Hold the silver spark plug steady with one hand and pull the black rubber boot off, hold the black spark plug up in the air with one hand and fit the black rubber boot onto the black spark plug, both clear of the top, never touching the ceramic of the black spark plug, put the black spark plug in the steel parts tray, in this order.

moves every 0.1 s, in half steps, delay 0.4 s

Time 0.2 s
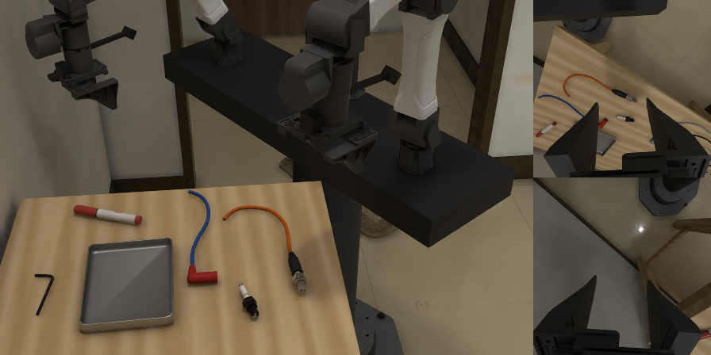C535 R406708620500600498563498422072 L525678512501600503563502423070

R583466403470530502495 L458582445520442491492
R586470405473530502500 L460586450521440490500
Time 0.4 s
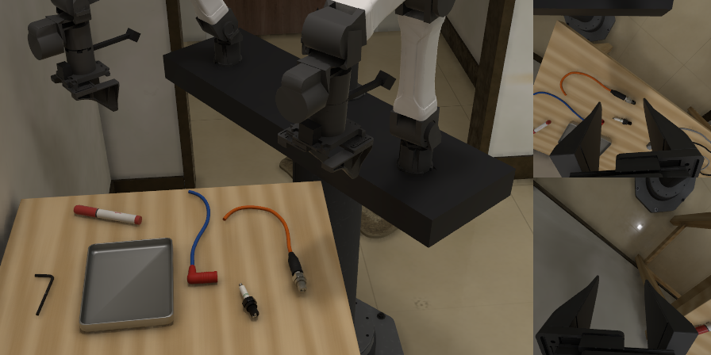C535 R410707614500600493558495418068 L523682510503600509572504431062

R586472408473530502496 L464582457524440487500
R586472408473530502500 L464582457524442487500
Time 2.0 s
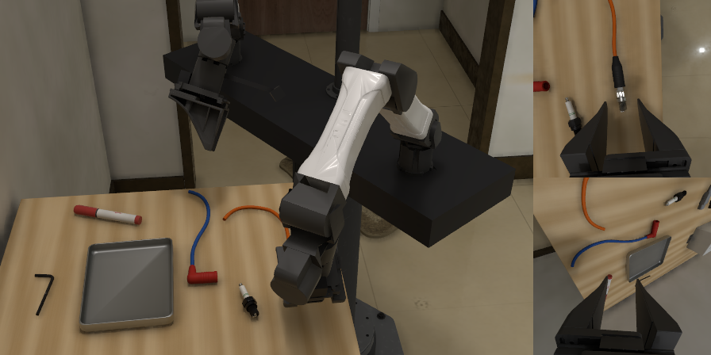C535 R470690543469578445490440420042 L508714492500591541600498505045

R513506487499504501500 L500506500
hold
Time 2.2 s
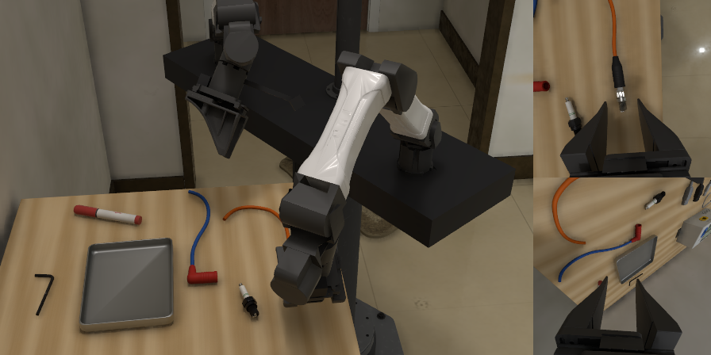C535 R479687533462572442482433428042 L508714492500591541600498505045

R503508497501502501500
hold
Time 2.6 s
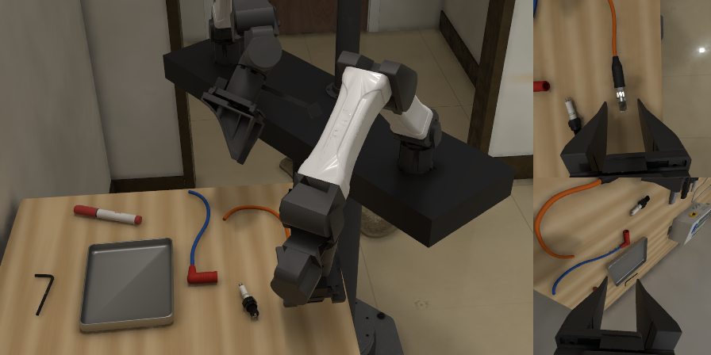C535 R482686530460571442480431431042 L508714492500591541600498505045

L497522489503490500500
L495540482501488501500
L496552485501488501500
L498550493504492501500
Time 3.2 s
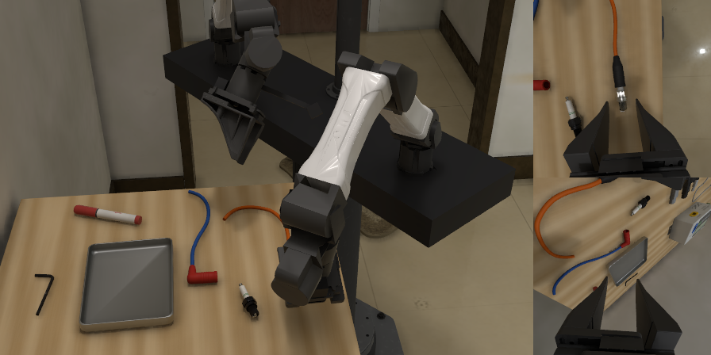C535 R482686530460571442480431430042 L508715491499591542600497507040

hold
hold
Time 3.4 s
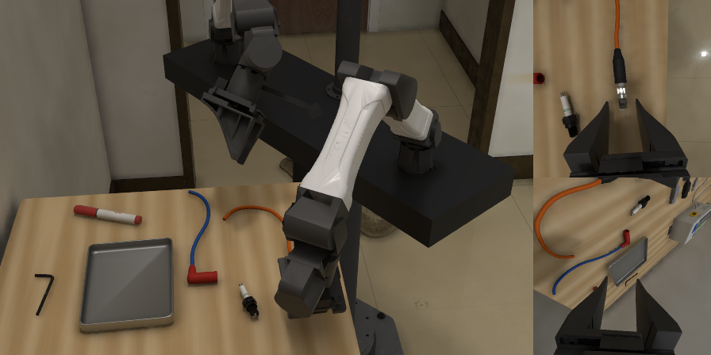C535 R482686530460571442480431430042 L508720489497591542599498511040

hold
L503514503504496499460
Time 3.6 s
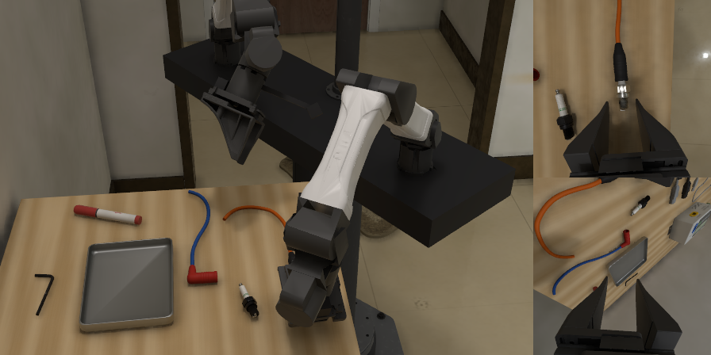C535 R482686530460571442480431430042 L508723490497591542599498512040

hold
hold
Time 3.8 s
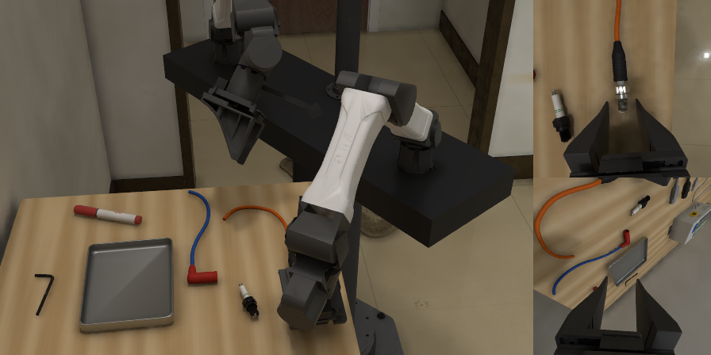C535 R482686530460571442480431430042 L508724490496591542599499512040

hold
hold
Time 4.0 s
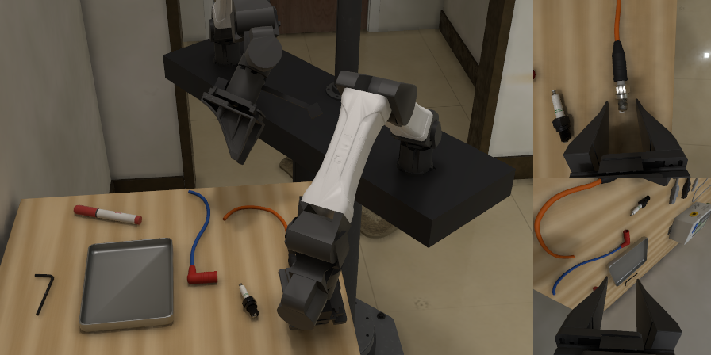C535 R482686530460571442480431430042 L508724490496591542599499512040

hold
L499494499501496501500
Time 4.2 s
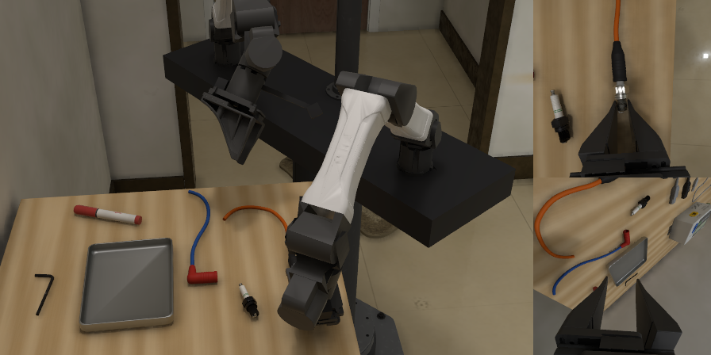C535 R482686530460571442480431430042 L508724490497591542599498512013

L496462496499496501500
L492436503500490500500
L485418519503482500500
L476418536507470498500
L470428549510456496500
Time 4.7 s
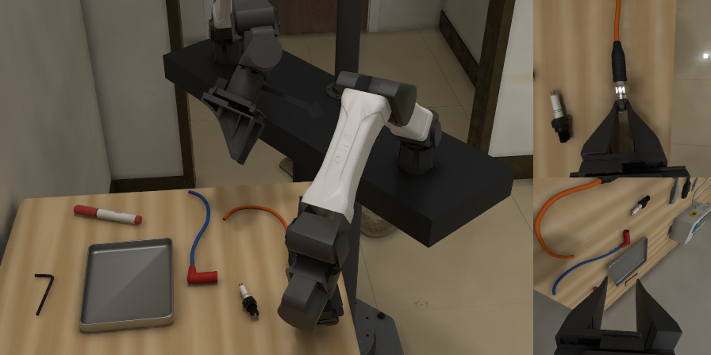C535 R482686530460571442480431430042 L508724490497591542599498512013

L466440564515446493500
L464450571520442491500
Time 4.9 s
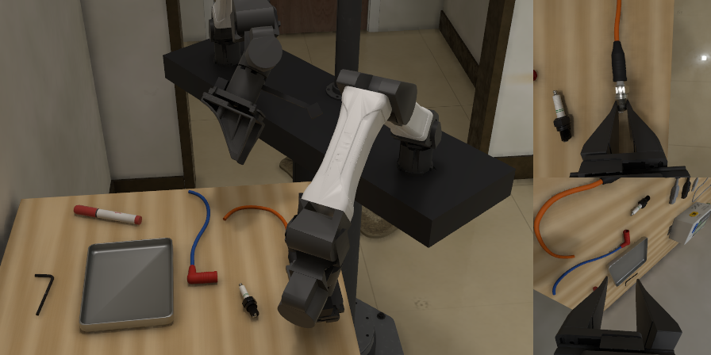C535 R482686530460571442480431430042 L508721491497590543599497513013

L464452574521442493500
L463454573521442493500
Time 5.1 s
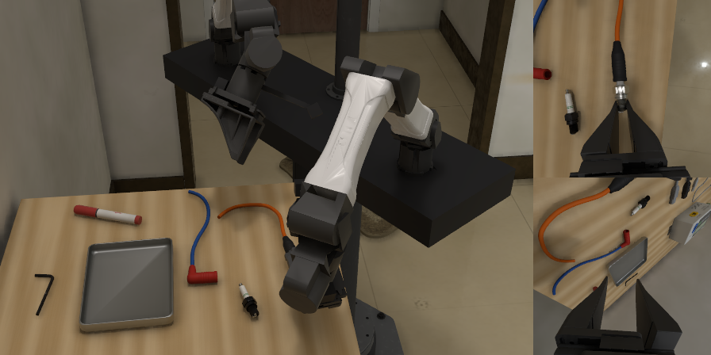C535 R482686530460571442480431430042 L505713493493590544597495526013

L464452571520442494500
L464454568518444493500
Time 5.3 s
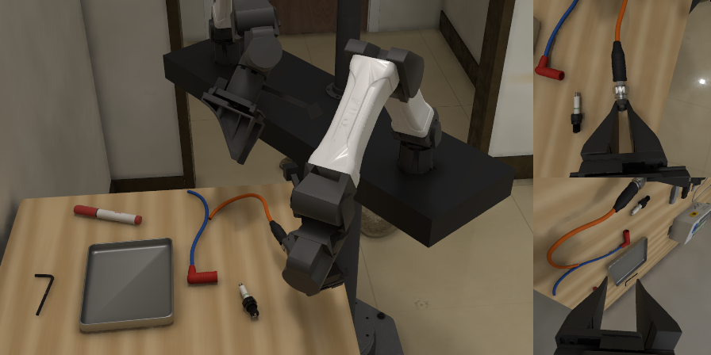C535 R482686530460571442480431430042 L503709500488588547590490543013

L470460560515452496500
L478468546513466498500
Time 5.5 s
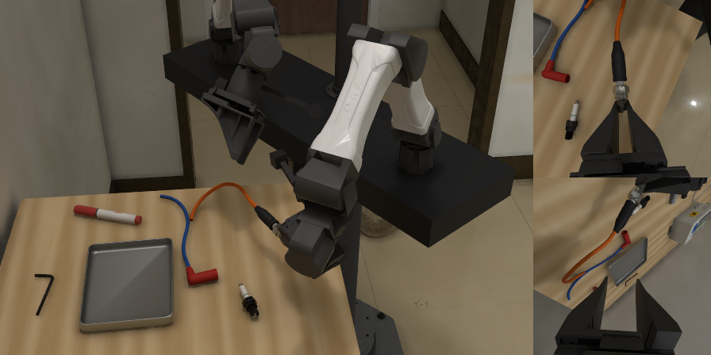C535 R482686530460571442480431430042 L500706506482585550579483558013

L486476528508480500500
L490482516
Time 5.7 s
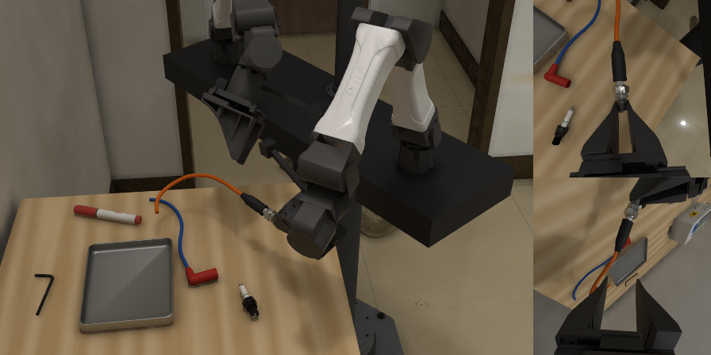C535 R482686530460571442480431430042 L497703513475583550566476572013

L493486510501496504500
L493488507
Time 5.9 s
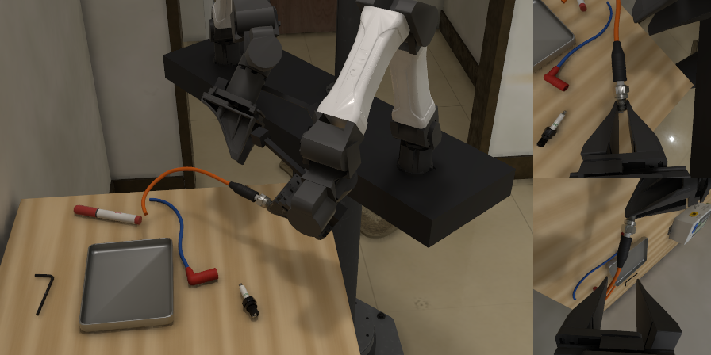C535 R482686530460571442480431430042 L494700518470581550553471579013

hold
hold
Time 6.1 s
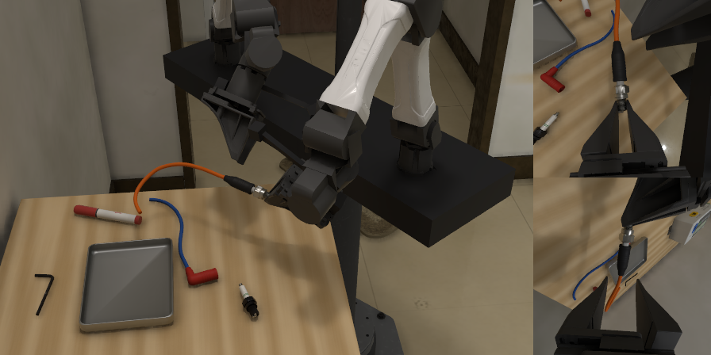C535 R482686530460571442480431430042 L494699520468581550549469582013

hold
R497514483499500499500
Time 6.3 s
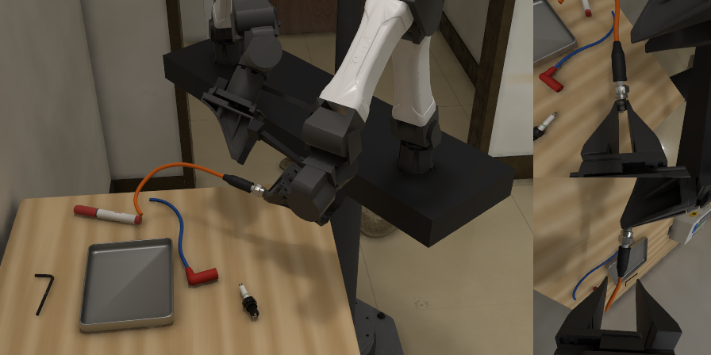C535 R482686530460571442480431430042 L494699520468581550548468582013

R491522469496498496500
R492530462496496493500
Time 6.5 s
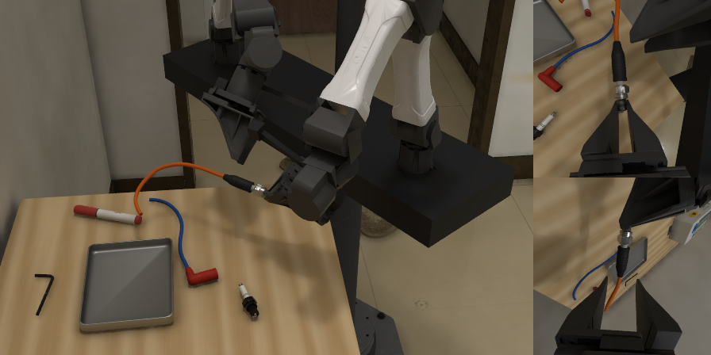C535 R482686530460571442480431430042 L494699521469581550548468582013

R487530465497498494500
R483528466
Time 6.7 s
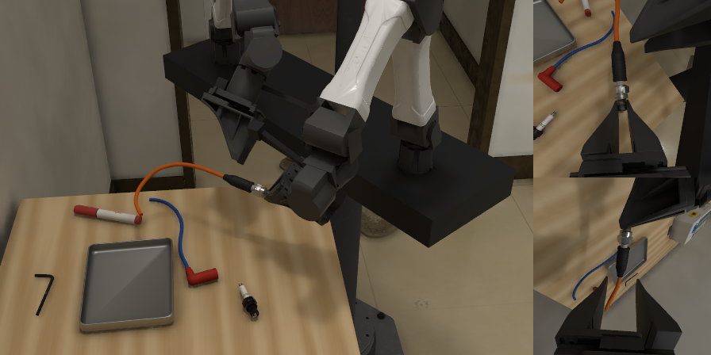C535 R481686530460571442479431430042 L494699521469581550548468582013

R484524471
R490518476
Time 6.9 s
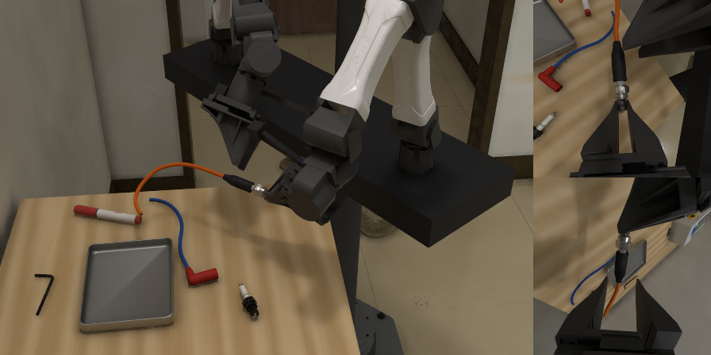C535 R481688527462571440479431431042 L494699521469581550548468582013

R495514482499498499500
hold
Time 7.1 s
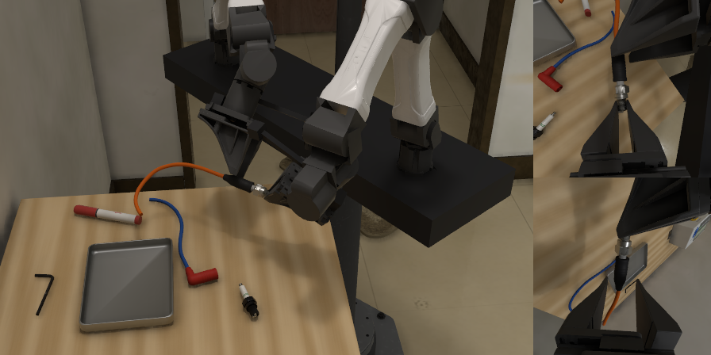C535 R480692524463571440478431431042 L494699521469581550548468582013

R498508490
hold
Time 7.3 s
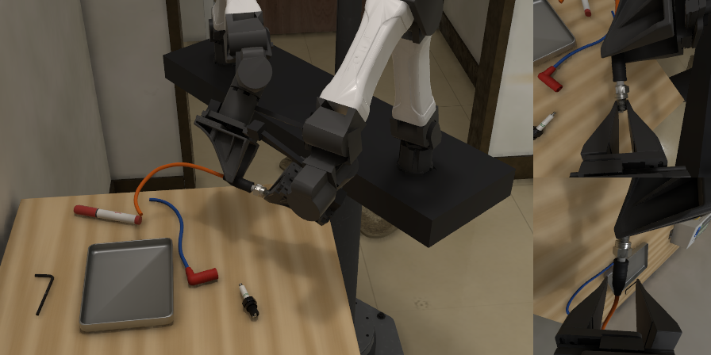C535 R478693522462571440478430432042 L494699521469581550548468582013

hold
R497494494497498497488
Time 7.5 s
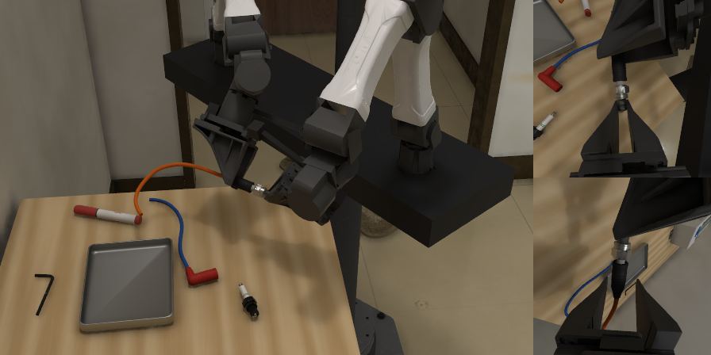C535 R478694522463571440478430432042 L494699521469581550548468582013

R496486499494496497460 L492486503499500507500
R497484500494496497470
hold
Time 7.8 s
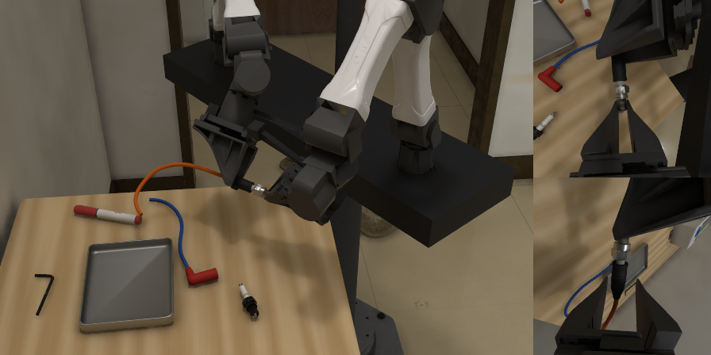C535 R478694521463571440478430432042 L494699521469581550548468582013

hold
R490478499494502500500 L497488506501500504500
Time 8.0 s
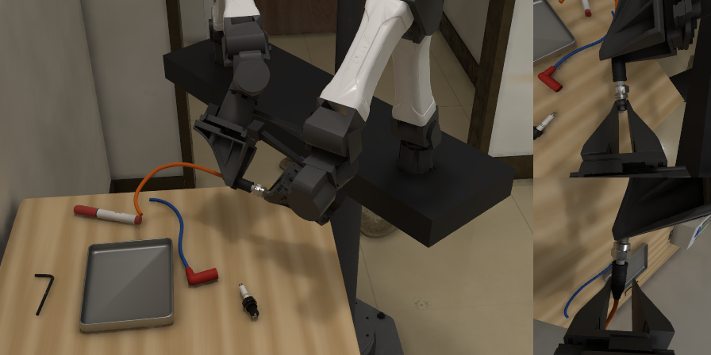C535 R478694522464571440478431431019 L494699520468581549548469582013

R455482509502510507500 L516504501501500493500
R410488524506522517500 L537520497501498482500
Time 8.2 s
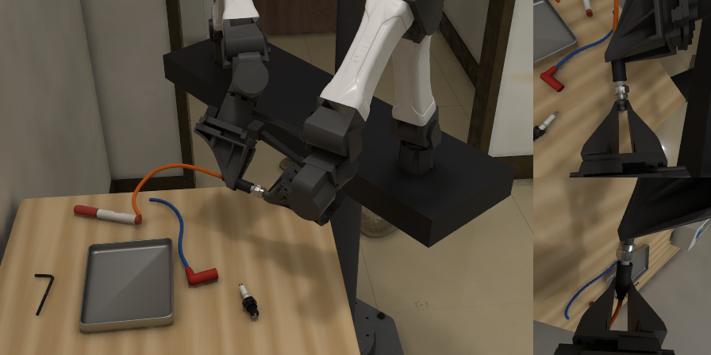C535 R478694522464571439478430432019 L494699520468581549548469582013

R354488542512536528500 L561538492500500469500
R296486564518552539500 L586552486499500458500
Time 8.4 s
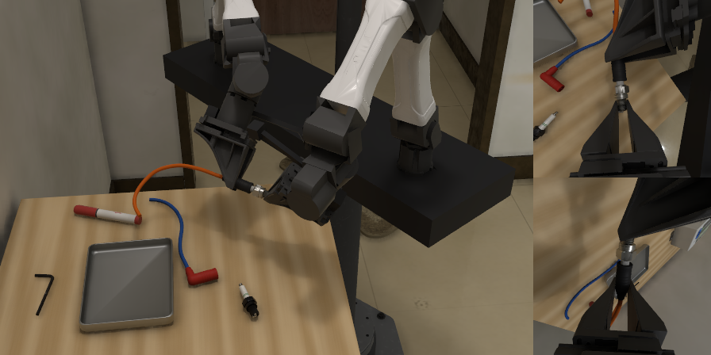C535 R478695522464571439478430432019 L494699520468581549548469582013

R238486589525566552500 L613566479496500446500
R186482614531580563500 L638574472492500434500
R147474634536590572500 L658578467488500427500
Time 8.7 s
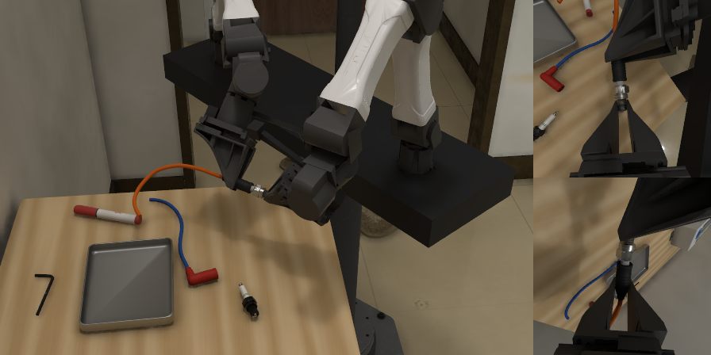C535 R477695522463571440478430432019 L495699520469581549547468582013

R116466654539600580500 L675582463486502420500
R105460669542604586500 L681584466486504417500
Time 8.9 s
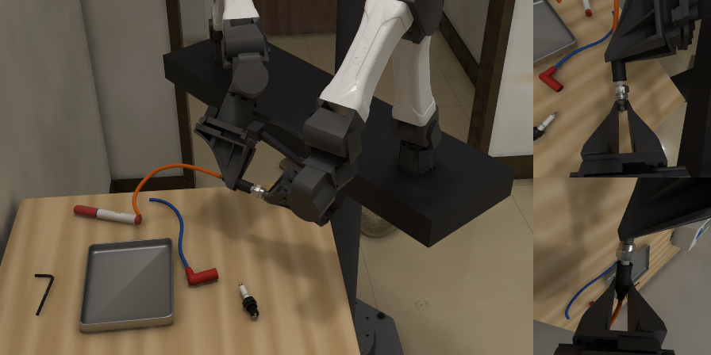C535 R476695523462571441478431431019 L495700520470581550547467582013

R174456646 L643560482
R426476545509522522500 L524504504496508485500
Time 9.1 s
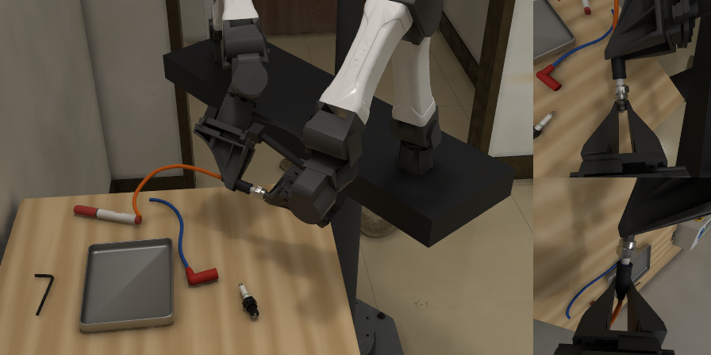C535 R474696523461571442477431431019 L496700520471581550546466582013

R631500446491470489500 L446468506495506520500
R659504431488462483500 L442466502495504526500
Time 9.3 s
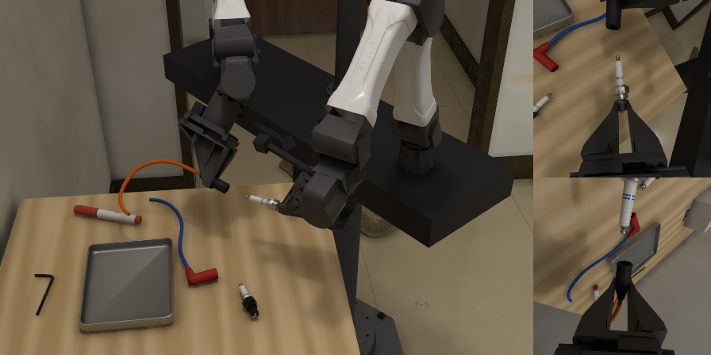C535 R440696534432565466471434430019 L511708514489589545535461585013

R586500461 L466474495
hold
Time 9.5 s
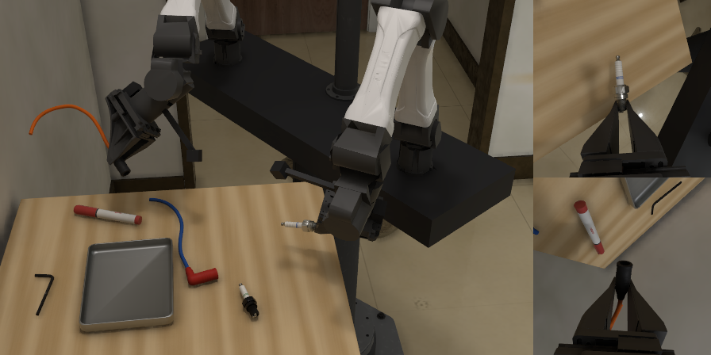C535 R421694542422559481466434433019 L515710514497590544534459585013

R489496495497502500500
hold
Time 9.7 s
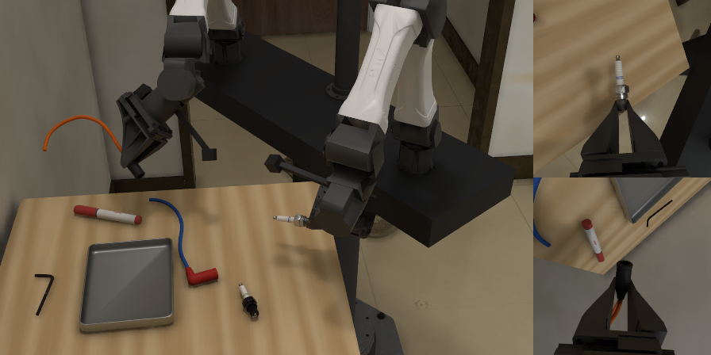C535 R440695535430563467473433431019 L510708516490589545538462584013

hold
R494500494
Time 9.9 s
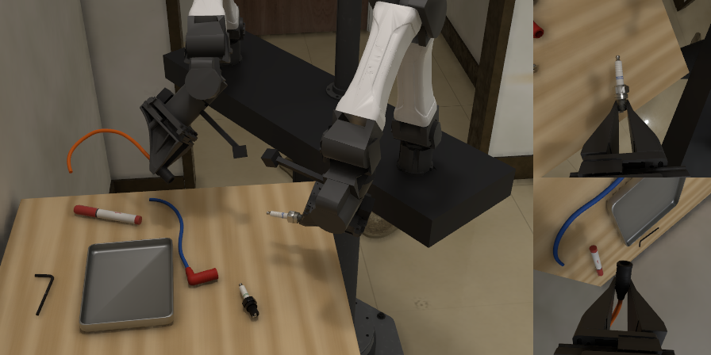C535 R443695534431564465473433430019 L509708515489589544538463584013

hold
hold
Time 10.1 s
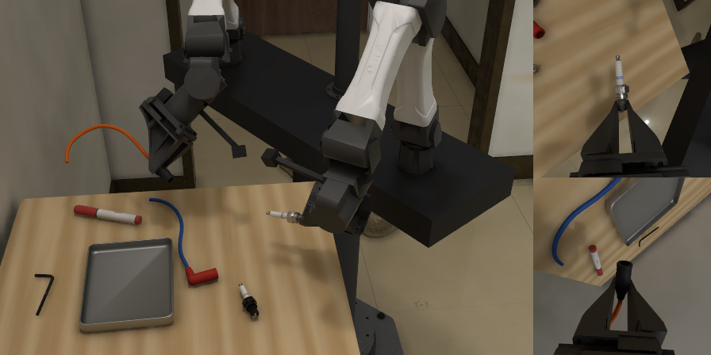C535 R442695534431564465473433431019 L509708515489589544538463584013

hold
hold
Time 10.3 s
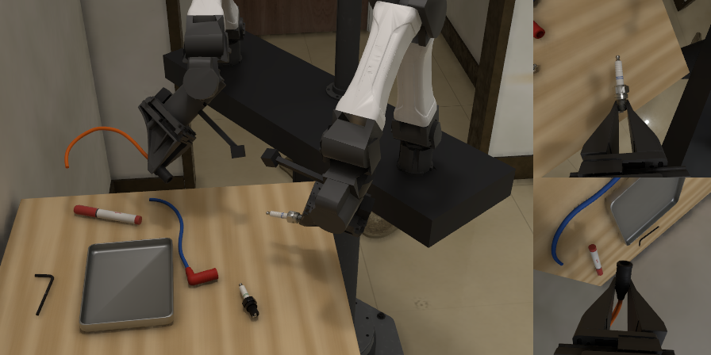C535 R442695534431564465473433431019 L509708515489589544538463584013

hold
R498490476484494499500 L497498483497514509500
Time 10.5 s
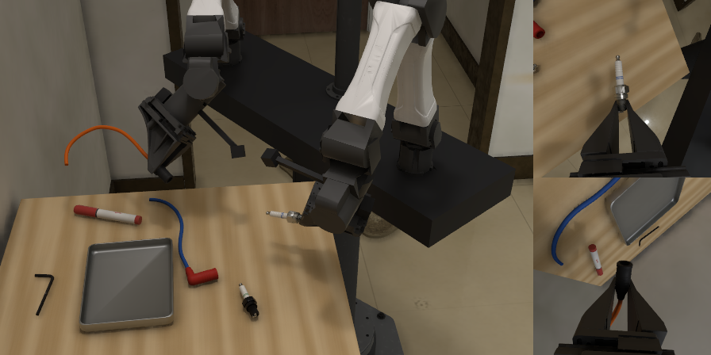C535 R442695534431564465473433431019 L509707515489589544538463584013

R504484459470488499500 L504510467499530510500
R509496448465484499500 L504516456500544514500
R512504445465482499500 L504518450499550518500
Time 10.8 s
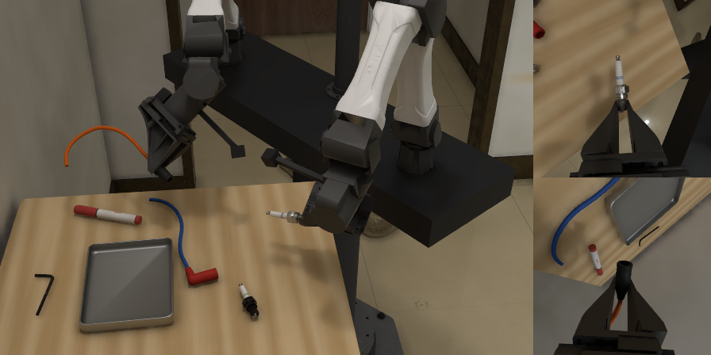C535 R442695534431564465473433431019 L509707515489589544538463584013

R509494448467484499500 L504516450499554521500
R505496463476488502500 L505516449498558523500
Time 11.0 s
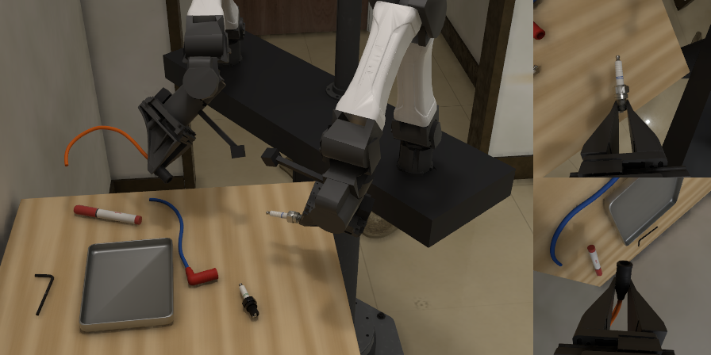C535 R442694531432562460474429434019 L509707514489589544544465582013

R501512482489494500500 L503514448498558523500
L503514448496556521500
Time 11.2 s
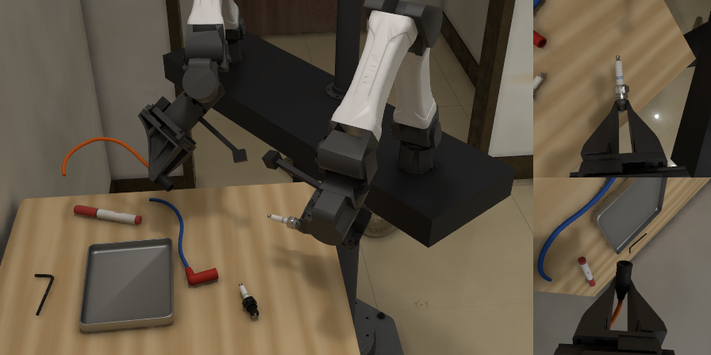C535 R443696528434559453477425439019 L509709510491589545555467577013

R497528503 L502516449497556520500
L504522453497552520500
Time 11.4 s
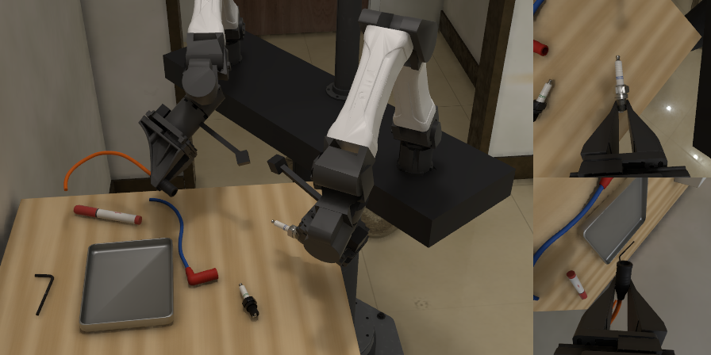C535 R445694522437552442480417447019 L509710505493589545570472565013

L502536460497542517500
L500548472497530511500
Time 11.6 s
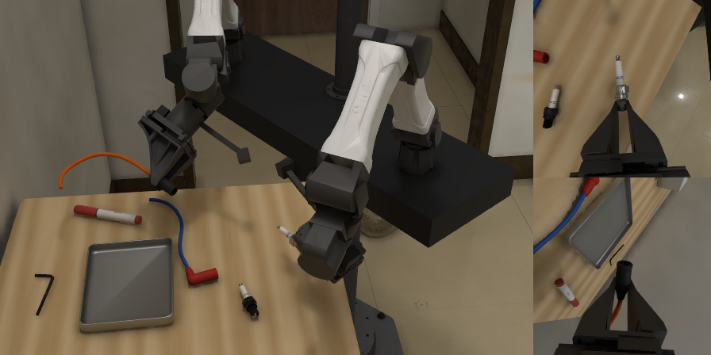C535 R445692519438548437481414453019 L509712499495589544587482546013

L501554487500518506500
L504552499501508501500
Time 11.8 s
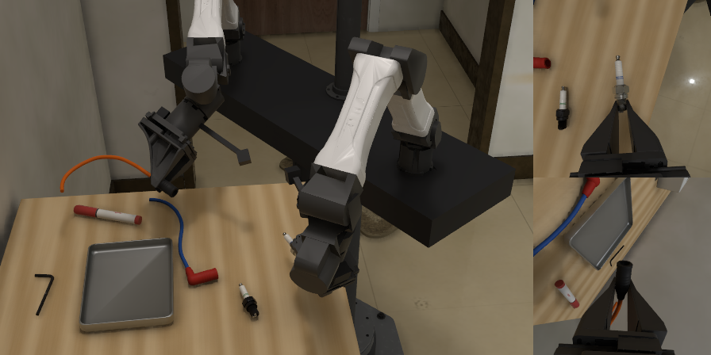C535 R446692519438548437481414453019 L509713493497590543595489529013

L504538501
L504526504
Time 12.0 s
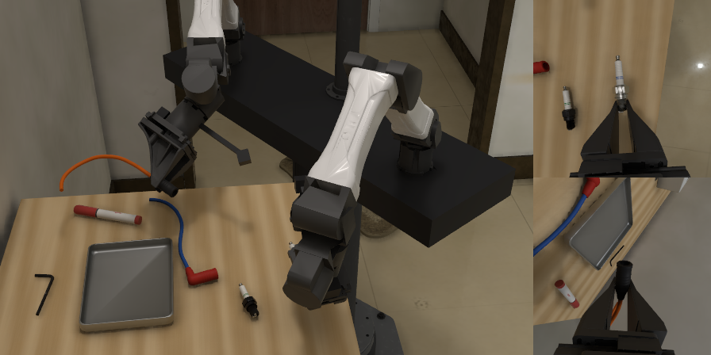C535 R445692519438548437481414453019 L509717490497590543599495516013

L503518506
hold
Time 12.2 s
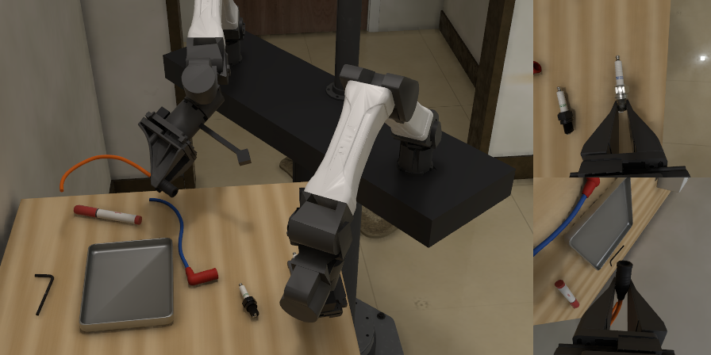C535 R445692519438548437481414453019 L509721489498590543599497512013

hold
R499520501 L504516507504502499517
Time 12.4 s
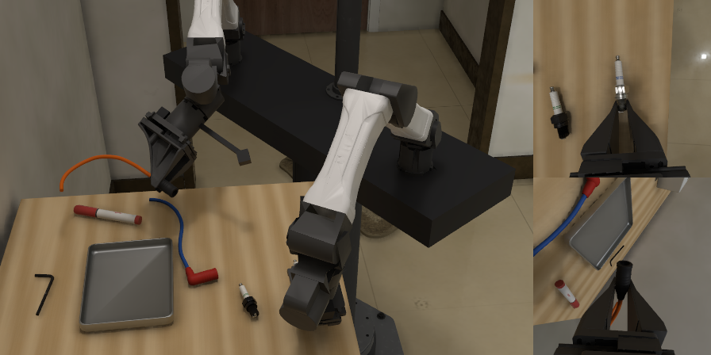C535 R445692519438548437481414453019 L509723489498591542599497512013

R500516500503500500500 L503508506
R500522503506500500500 L494472506500500500500
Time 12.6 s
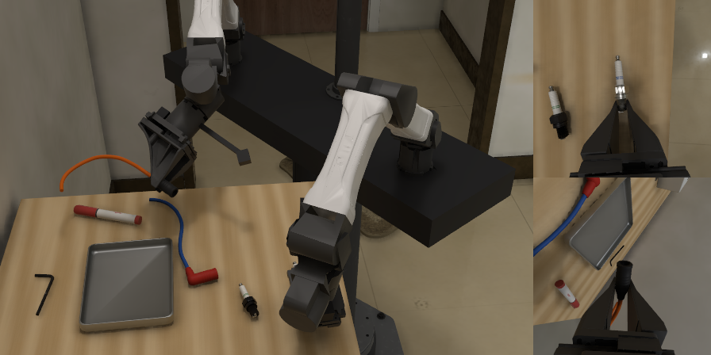C535 R445692519438548437481414453019 L508724489498591542599497512013

R496528507508502500500 L486436500494498500506
R496526507 L462422482480496500500
L439426466463492498508
